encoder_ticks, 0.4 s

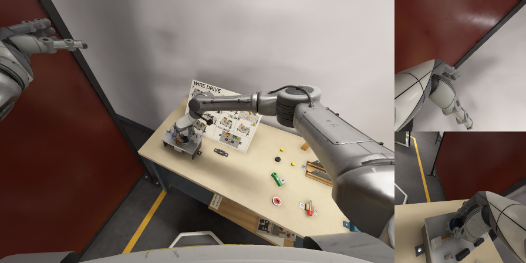R joints 69 27 -84 79 105 -45 -52, 612 32 123, 0 -2 -100, -22 98 -2, 18, tips 16 34 134, 26 69 136, 6 67 135, -11 44 68. L joints 24 73 12 144 -147 77 -41, 551 288 635, 82 -56 -10, -56 -82 -7, 104, tips 9 10 133, 25 -112 135, 6 -113 135, -11 -113 131. Torso joints 889. Base. Camera 131 -4 781, 62 -3 -78, -5 -100 0
2833,2357,1087,2943,3242,1534,1461,18,16,34,134,26,69,136,6,67,135,-11,44,68,2324,2874,2184,3689,374,2919,1585,104,9,10,133,25,-112,135,6,-113,135,-11,-113,131,889,0,0,2048

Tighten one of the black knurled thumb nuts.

2870,2417,915,3095,2839,1780,2134,3,17,52,128,24,57,132,6,56,131,-11,45,63,2328,2873,2181,3687,374,2921,1585,104,9,10,133,25,-112,135,6,-113,135,-11,-113,131,888,0,0,2048
